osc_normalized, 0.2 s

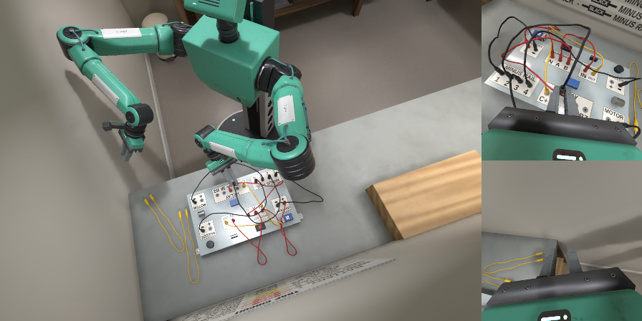R 615 -154 211, 65 -27 -71, -39 -92 0, 22. L 467 247 120, 31 65 -70, 91 -42 1, 11. Base. Camera 650 506 1033, -28 -28 -92, -54 84 -10

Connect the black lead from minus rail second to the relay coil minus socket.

[0.000, 0.000, 0.000, 0.000, 0.000, 0.000, 0.60, -0.024, -0.007, -0.118, 0.000, 0.000, 0.000, 1.00, 0.000, 0.000, 0.000]
